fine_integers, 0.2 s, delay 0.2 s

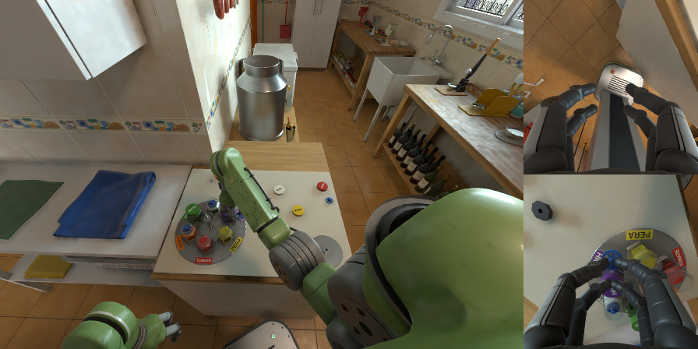R 507 -127 126, 0 0 -100, -51 86 0, 6, tips 18 -9 147, 18 13 147, -18 6 145, -18 -5 146. L 243 188 98, 0 0 -100, 36 -93 0, 40, tips 18 28 147, 18 -28 146, -18 -28 146, -18 28 147. Base. Camera 102 -35 767, 61 -30 -74, -45 -89 0
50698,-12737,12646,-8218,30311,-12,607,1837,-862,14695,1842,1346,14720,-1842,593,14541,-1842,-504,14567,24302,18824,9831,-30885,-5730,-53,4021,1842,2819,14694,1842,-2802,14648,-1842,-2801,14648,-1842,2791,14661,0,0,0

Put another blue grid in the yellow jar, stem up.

49021,-5630,13140,-10299,29748,-13,0,1838,427,14105,1842,-580,13922,-1842,-821,13828,-1842,940,13840,24318,18838,9832,-30882,-5730,-63,3970,1842,2818,14698,1842,-2763,14668,-1842,-2762,14668,-1842,2823,14668,-5,-17,-2
